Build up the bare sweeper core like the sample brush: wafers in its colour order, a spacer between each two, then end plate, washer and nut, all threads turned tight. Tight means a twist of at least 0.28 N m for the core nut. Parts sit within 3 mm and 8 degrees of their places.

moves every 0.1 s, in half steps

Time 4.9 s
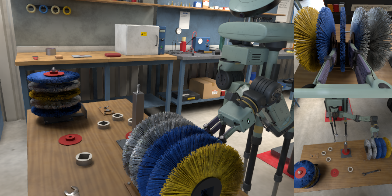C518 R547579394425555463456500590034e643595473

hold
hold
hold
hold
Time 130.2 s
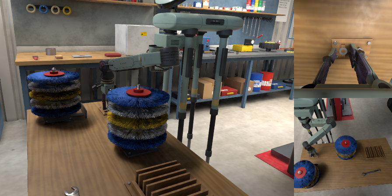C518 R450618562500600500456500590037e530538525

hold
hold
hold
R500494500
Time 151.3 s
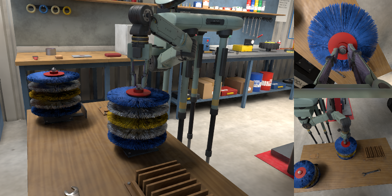C518 R496555469500600500599500489027e550528532

R500500500500390500500
R500500500500388500500
R500500500500388500500
R500500500500386500500
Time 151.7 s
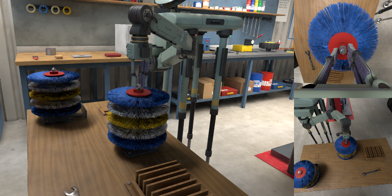C518 R496555469500600501578500563027e551526533

R500502500500386500500
R500500500500386500500
R501500502500384500500
R502500499500386500500
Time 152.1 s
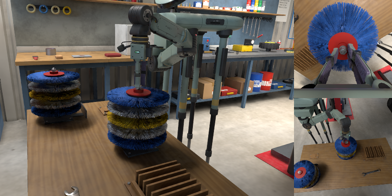C518 R496555469500600500508500600027e551524534

R500500500500386500500e501498502
R500500500500384500500
R500502500500388500500e502502499
R500500500499386498500e499502498
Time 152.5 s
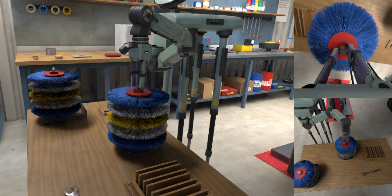C518 R496556469500600500434500575027e551523534

R500500500500388500500
R498500501500386500500e500500500
R502500499500388500500
R500502500500386500500e499504498
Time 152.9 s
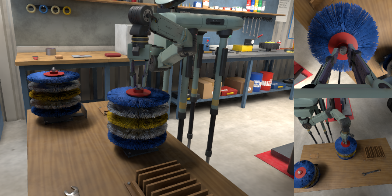C518 R496556469500600500400500505027e551523534

R500502500500384500500
R500500500500386500500e499504498
R500498500500386500500
R500500500500386500500e499502498
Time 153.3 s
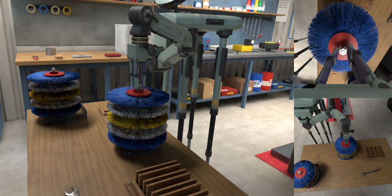C518 R496556469500600500428500431027e551523534

R500502500500388500500
R500502500500386500500e499504496
R500500500500386500500
R500500500500392500500e499504498
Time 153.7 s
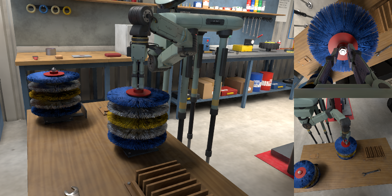C518 R496556469500600500500500400027e551524534

R500500500500430500500
R500500500500472500500
hold
hold
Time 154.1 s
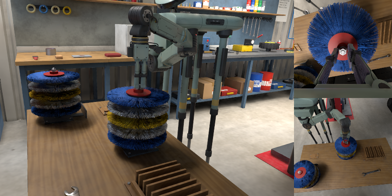C518 R496556469500600500521500402027e551524534

R500500500501502502488
hold
hold
hold
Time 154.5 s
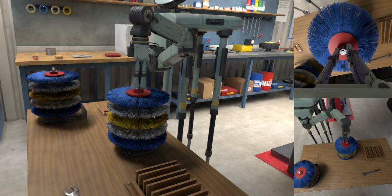C518 R496556469499600500521500402019e552524534

hold
hold
R500500500499508498500
R500500500499544498500
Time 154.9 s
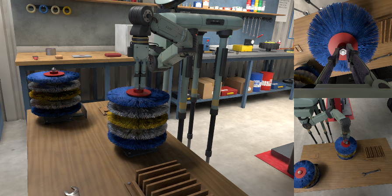C518 R496556469500600500516500401018e551524534

R500500500500586500500
R500500500500608500500
R500500500500612500500
R500500500500612500500
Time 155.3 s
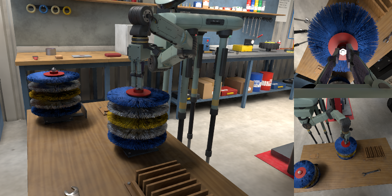C518 R496556469500600500445500417018e551526533

R500500500500616500500
R500500500500614500500
R500500500500612500500e501498502
R500500500500614500500
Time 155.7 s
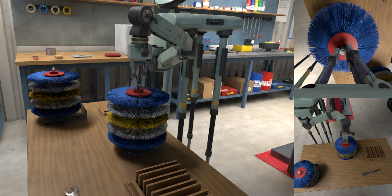C518 R496556469500600500401500484018e551527533

R501500502500614500500
R501500502500612500500
R501500502500614500500
R501500502500614500500e501490504
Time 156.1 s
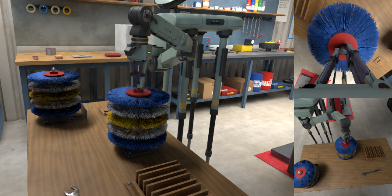C518 R496556469500600500420500559018e551529532

R503500501502616499500
R502500499500614500500
R502500499500612500500
R502500499500610500500e500500500
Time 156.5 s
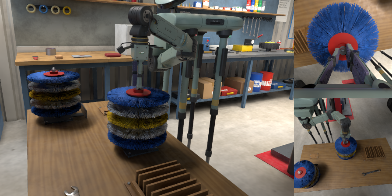C518 R496556469500600500488500599018e551528532

R502500499500612500500e502486506
R502500499500612500500
R502500499500612500500
R502500499500612500500
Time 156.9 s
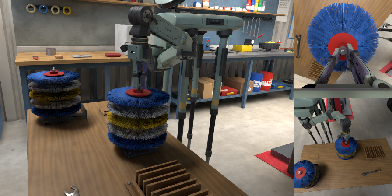C518 R496556469500600500563500578018e551528533

R502500499500612500500e500502500
R502500499500614500500e502488506
R502500499500616500500
R502500499500614500500
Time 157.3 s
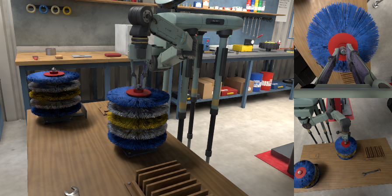C518 R496556469500600501600500509018e551527533

R501500497500608500500
R501500497500570500500
hold
hold
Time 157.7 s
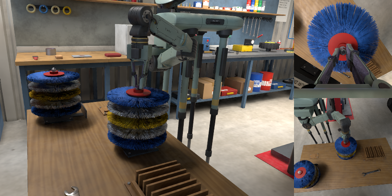C518 R496556469500600501595500468018e551529532

hold
R500500500500500500500
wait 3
R500500500500500500510
R500500500500500500508
hold
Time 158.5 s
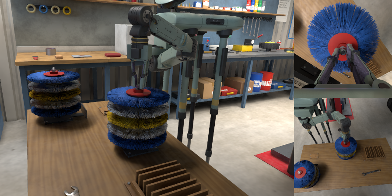C518 R496556469500600501595500468024e551529532

R500500500
R500500500500482500500
R499500498500442500500
R499500498500406500500
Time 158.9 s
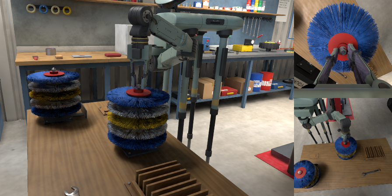C518 R496556469500600501599500484027e551528532

R500500500498388501500
R500500500498388501500
R500500500500388500500
R500500500502384499500
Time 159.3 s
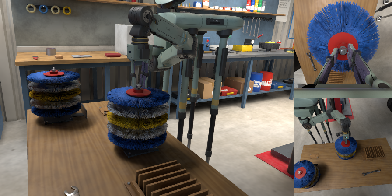C518 R496556469500600500581500559027e551526533

R500500500500384500500
R500500500500386500500
R502498499500388500500
R500500500500386500500e501494502
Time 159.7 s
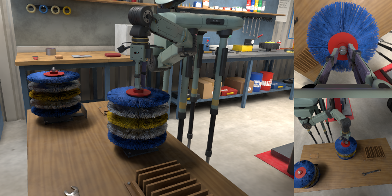C518 R496556469500600500513500599027e551523534

R500500500500386500500e502504499
R500500500500388500500
R500500500500386500500e500502500
R500498500500386500500
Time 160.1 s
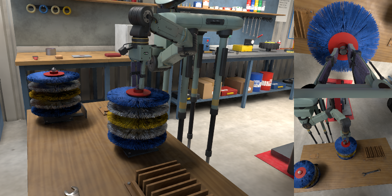C518 R496556469500600500437500577027e551523534

R500500500500388500500e499502498
R500500500500388500500
R498500501500388500500e499502498
R500500500500386500500
